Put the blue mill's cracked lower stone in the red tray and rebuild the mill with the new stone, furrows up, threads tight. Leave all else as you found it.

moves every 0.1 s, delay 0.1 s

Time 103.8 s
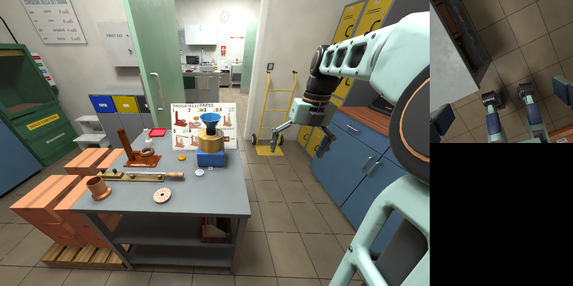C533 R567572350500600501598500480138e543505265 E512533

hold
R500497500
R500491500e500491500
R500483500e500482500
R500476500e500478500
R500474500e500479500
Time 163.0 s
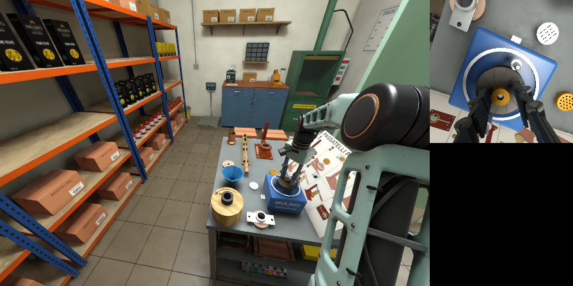C533 R583622369500600500456500590036e559518293 E512533

R500500500500553500500
R500500500500553499500
R500500500500552499500
R500500500500552499500
R500500500500552500500
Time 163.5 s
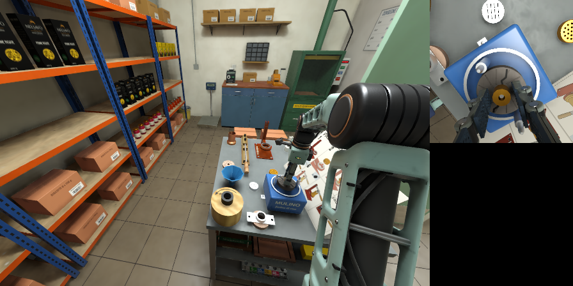C533 R583622369500600500550500587036e554517294 E512533

R500500500500553500500
R501500499500553500500
R500501500500552500500
R500500500499552499500e487503507
R500500500499552499500
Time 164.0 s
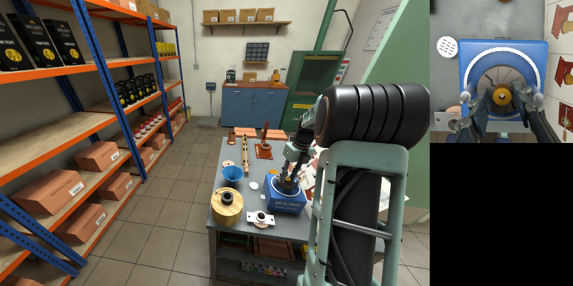C533 R583622369500600500600500506036e549518296 E512533

R500500500500552499500
R501500500500552500500
R500500500500552500500
R500500500500552499500
R500500500500553499500
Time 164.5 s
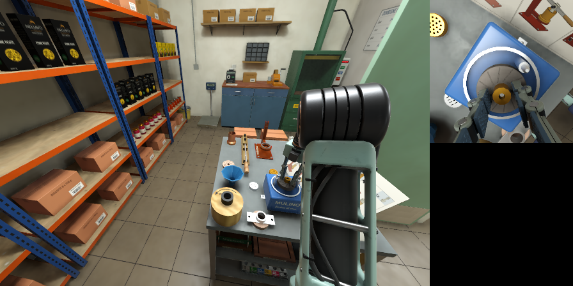C533 R583622369500600500561500421036e543519299 E512533

R500500500500553499500
R500500500500552499500e485505507
R500500500500551499500
R500500500500552499500
R500500500500553500500
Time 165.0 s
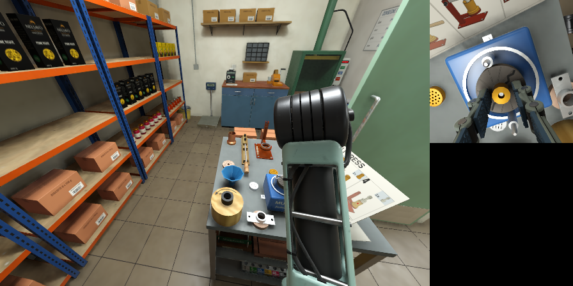C533 R583622369500600500468500405036e536522302 E512533

R500500500500553500500
R501500500500552499500
R500500500500552499500
R500500499500552499500
R500500500500552499500e484511509
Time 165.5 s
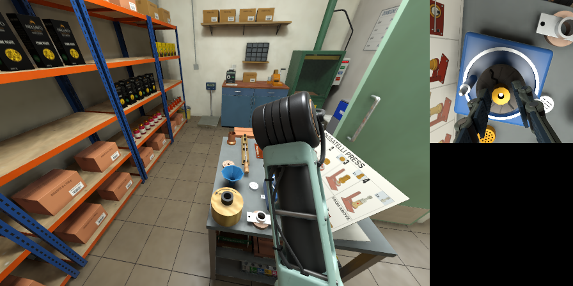C533 R583622369500600500403500474036e529525306 E512533

R500501500500552499500
R500500500500538500500
R500500500500518500500
hold
R500500500500500500464
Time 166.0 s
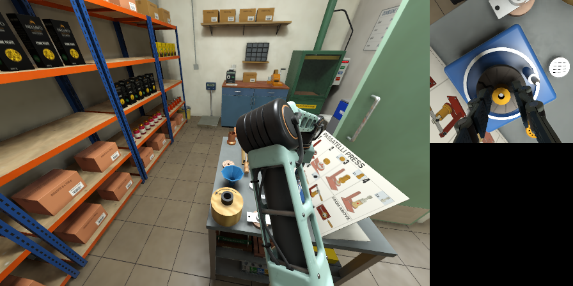C533 R583622369500600500408500538036e523529310 E512533

hold
hold
hold
hold
hold
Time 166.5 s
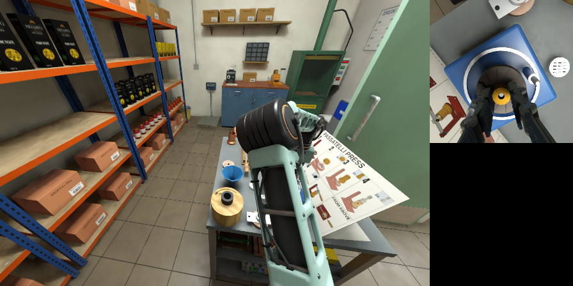C533 R583622369500600500407500538024e524529310 E512533

hold
R500500500500486500500
R500500500500465500500
R500500500500452500500
R500500500500448501500
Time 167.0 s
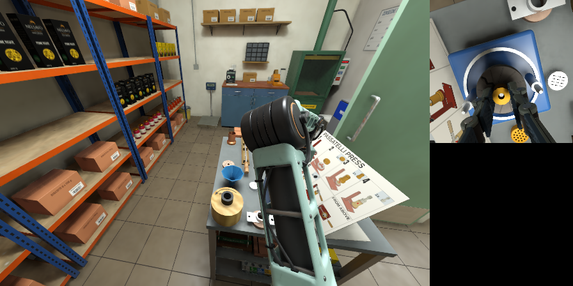C533 R583622369500600500400500505024e525528308 E512533

R500501500500447501500
R500501500500448501500
R500501500500448501500
R500501500499447501500e511495495
R500501500499448501500
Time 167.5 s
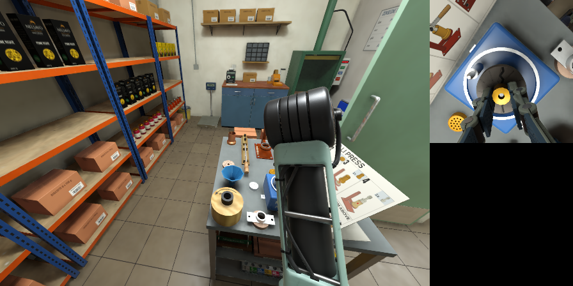C533 R583622369501600500441501419024e533523304 E512533

R499501500499449501500
R499501500499448502500
R500501500499447502500
R499501500499448501500
R499501500499448501500
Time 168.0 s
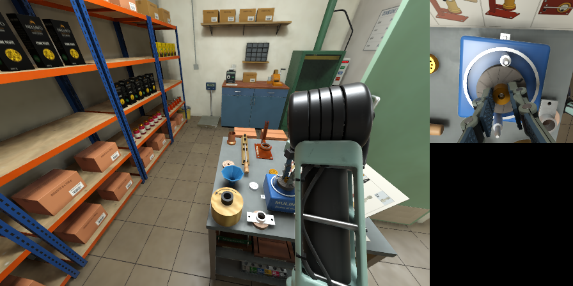C533 R583622369501600501534501406024e539520300 E512533

R499501500499448501500
R499501500499447501500
R499501500499447501500
R499501500499448501500e508500499
R499501500499448501500
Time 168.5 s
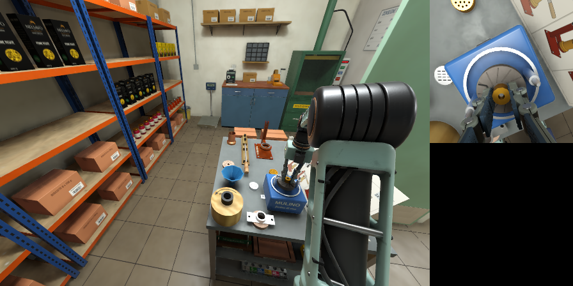C533 R583622369500600501597500476024e546518297 E512533

R499501500499448500500
R500501500499448501500
R500501500499447501500
R500501500500448501500
R500501500500448501500
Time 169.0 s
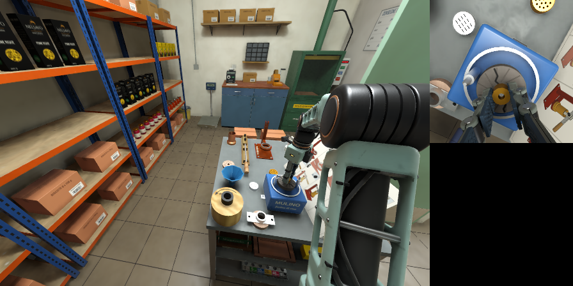C533 R583622369500600500574499567024e551518295 E512533

R500501500500448501500
R500501500500448501500
R500501500499448501500
R500501500499447501500
R500501500499448501500e508501498
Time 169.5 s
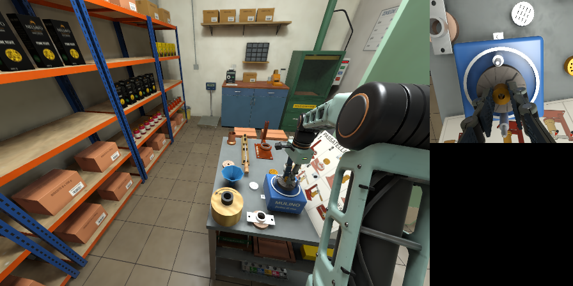C533 R583622369501600501486500599024e557517293 E512533

R500501500499447501500
R500501500499448501500
R500501500499448501500
R500501500499461501500
R500501500500482501500
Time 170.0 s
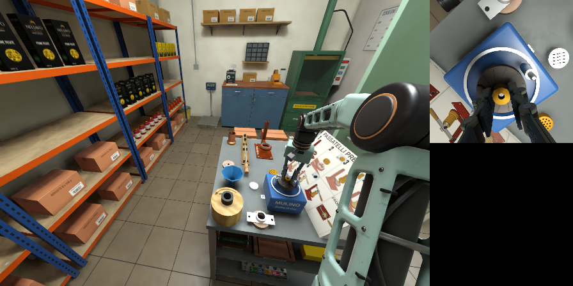C533 R583622369500600500411500545024e562518291 E512533

hold
hold
R499501500500500500512
hold
R500500500
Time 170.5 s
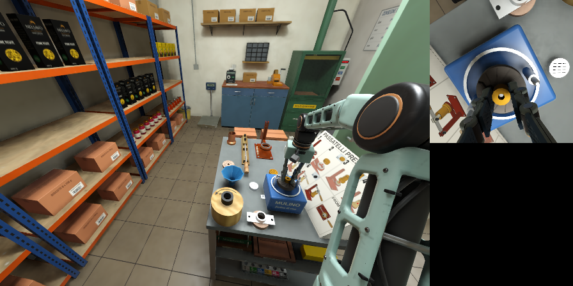C533 R583622369500600500407500537030e563518291 E512533

hold
R501499500500505500500
R500500500500524500500
R500500500500543500500
R500500500500551500500
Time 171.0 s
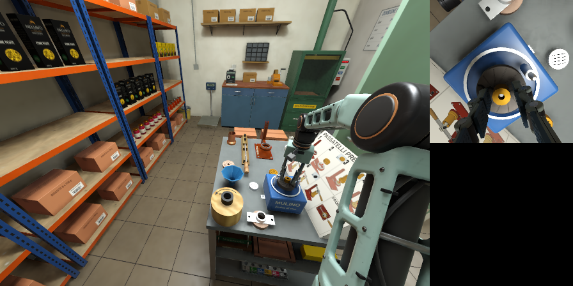C533 R583622369500600500419500558036e562518291 E512533

R500500501500552500500
R500500500499553500500
R500500500499553499500
R500500500500552499500
R499500500500552499500
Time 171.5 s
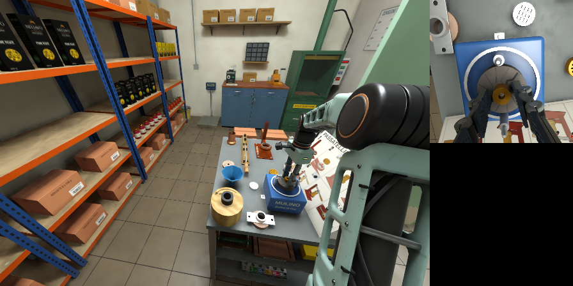C533 R583622369500600500504500600036e557518293 E512533

R500500500500552500500
R500501500500552500500
R500501500500553500500
R500500500500553499500
R500500500499552499500e487502506
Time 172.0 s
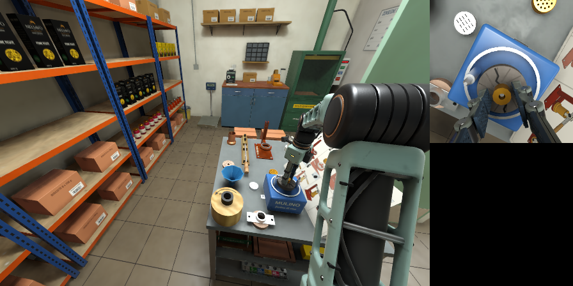C533 R583622369500600500585500552036e552517295 E512533

R500500500500552500500
R500500500500552500500
R500499500500552499500
R500500500500552499500
R500500500500552500500
